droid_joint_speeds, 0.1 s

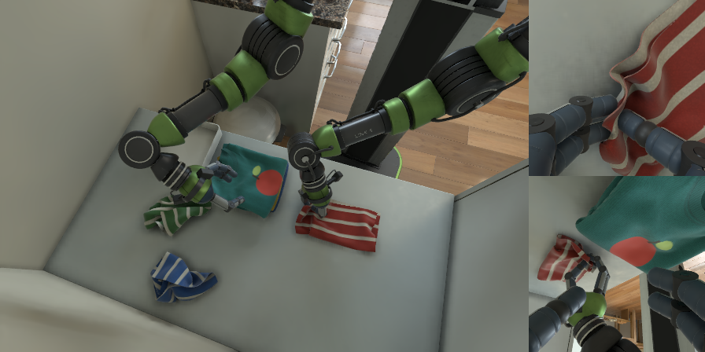R joints 25 30 61 56 -106 128, 546 -305 182, -42 45 -78, -65 -75 -8, 50, tips 0 -34 145, 12 33 147, -12 33 147. L joints -51 26 49 -41 -89 -68, 459 -113 21, 3 5 -100, 57 82 6, 0, tips 0 8 142, 12 -8 144, -12 -9 144. Torso joints 768. Base. Camera 709 -110 831, -32 -20 -93, -43 90 -5

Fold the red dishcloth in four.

[0.00, 0.01, -0.02, 0.00, 0.00, -0.01, 0.60, 0.000, 0.000, 0.000, 0.000, 0.000, 0.000, 0.000, 0.000, 0.000, 0.07, -0.19, 0.47, 0.01, -0.07, -0.33, 1.00, 0.000, 0.000, 0.000, 0.000, 0.000, 0.000, 0.000, 0.000, 0.000, 0.000, 0.000, 0.000, 0.00]
